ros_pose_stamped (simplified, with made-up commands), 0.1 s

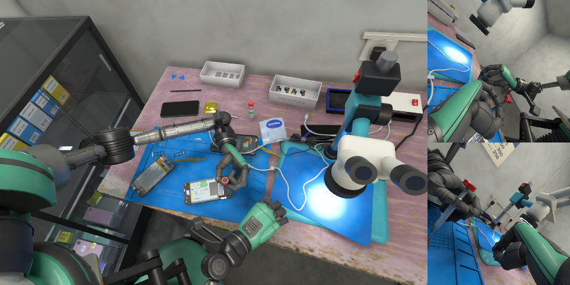R 495 46 49, 61 10 -79, 76 24 61, 0, tips 13 40 123, 21 48 125, 4 50 125, -12 51 122, -28 53 109. L 410 148 83, -81 -57 -13, -58 82 3, 0, tips 18 -38 105, 19 -54 107, 7 -45 63, -10 -43 56, -22 -41 51. Camera 362 -77 694, 13 52 -84, 88 -45 -15
right_pose: {position: {x: 0.4947, y: 0.0463, z: 0.0494}, orientation: {x: 0.570, y: 0.755, z: 0.235, w: 0.224}}
right_gripper: {position: 0.0000}
right_thumb: {thumb_x: 0.0131, thumb_y: 0.0396, thumb_z: 0.1231}
right_index: {index_x: 0.0211, index_y: 0.0483, index_z: 0.1249}
right_middle: {middle_x: 0.0042, middle_y: 0.0496, middle_z: 0.1250}
right_ring: {ring_x: -0.0123, ring_y: 0.0510, ring_z: 0.1218}
right_little: {little_x: -0.0278, little_y: 0.0528, little_z: 0.1092}
left_pose: {position: {x: 0.4095, y: 0.1477, z: 0.0829}, orientation: {x: 0.238, y: -0.714, z: 0.189, w: 0.631}}
left_gripper: {position: 0.0000}
left_thumb: {thumb_x: 0.0179, thumb_y: -0.0379, thumb_z: 0.1054}
left_index: {index_x: 0.0194, index_y: -0.0544, index_z: 0.1072}
left_middle: {middle_x: 0.0068, middle_y: -0.0453, middle_z: 0.0628}
left_ring: {ring_x: -0.0104, ring_y: -0.0429, ring_z: 0.0563}
left_little: {little_x: -0.0218, little_y: -0.0413, little_z: 0.0511}

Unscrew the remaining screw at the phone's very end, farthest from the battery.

right_pose: {position: {x: 0.4946, y: 0.0464, z: 0.0495}, orientation: {x: 0.570, y: 0.755, z: 0.235, w: 0.224}}
right_gripper: {position: 0.0002}
right_thumb: {thumb_x: 0.0147, thumb_y: 0.0424, thumb_z: 0.1227}
right_index: {index_x: 0.0221, index_y: 0.0505, index_z: 0.1250}
right_middle: {middle_x: 0.0043, middle_y: 0.0496, middle_z: 0.1246}
right_ring: {ring_x: -0.0123, ring_y: 0.0509, ring_z: 0.1218}
right_little: {little_x: -0.0277, little_y: 0.0534, little_z: 0.1092}
left_pose: {position: {x: 0.4099, y: 0.1476, z: 0.0813}, orientation: {x: 0.237, y: -0.715, z: 0.189, w: 0.630}}
left_thumb: {thumb_x: 0.0198, thumb_y: -0.0528, thumb_z: 0.0967}
left_index: {index_x: 0.0224, index_y: -0.0395, index_z: 0.0965}
left_middle: {middle_x: 0.0068, middle_y: -0.0449, middle_z: 0.0632}
left_ring: {ring_x: -0.0106, ring_y: -0.0426, ring_z: 0.0563}
left_little: {little_x: -0.0212, little_y: -0.0410, little_z: 0.0517}
